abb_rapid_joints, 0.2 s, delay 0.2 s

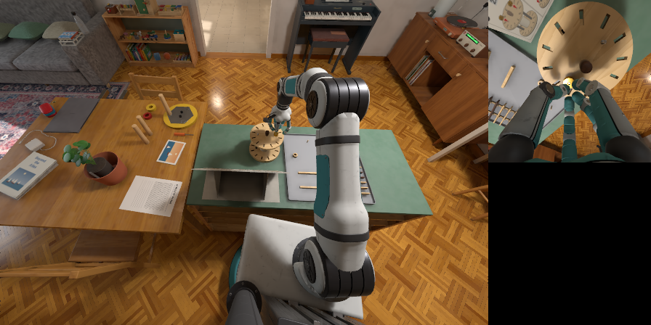R joints -14 49 77 0 53 20, 683 159 210, 0 0 -100, 100 -10 0, 8, tips 0 -13 147, 19 -7 150, 7 9 147, -8 9 147, -39 -13 152. Torso joints 805. Base. Camera 10 202 935, 50 10 -86, 20 -98 0
MoveAbsJ [-14.2,49.2,77.5,0.3,53.2,19.5], vmax, fine, tool0;
g_MoveTo 8.3;
Set_thumb [0.0,-12.6,147.1];
Set_index [19.4,-6.7,150.4];
Set_middle [7.3,9.4,147.1];
Set_ring [-7.5,9.4,146.6];
Set_little [-38.8,-12.9,152.5];
Set_torso [804.5];
Set_base [0.0,0.0,0.0];

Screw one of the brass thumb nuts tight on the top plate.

MoveAbsJ [-14.2,49.5,77.9,0.2,52.2,-13.0], vmax, fine, tool0;
Set_thumb [0.0,-12.4,147.0];
Set_index [11.7,-3.8,146.4];
Set_middle [6.9,9.4,146.9];
Set_ring [-6.8,9.5,146.3];
Set_little [-28.3,-8.8,151.4];
Set_base [0.2,0.0,0.0];
